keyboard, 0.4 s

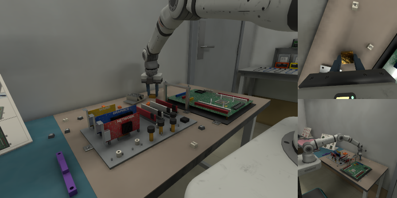R 15 252 845, 4 99 13, 95 1 -31, 38. Base. Camera 268, -1 32 95, 100 3 0

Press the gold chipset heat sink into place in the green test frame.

> d2 r8 x38
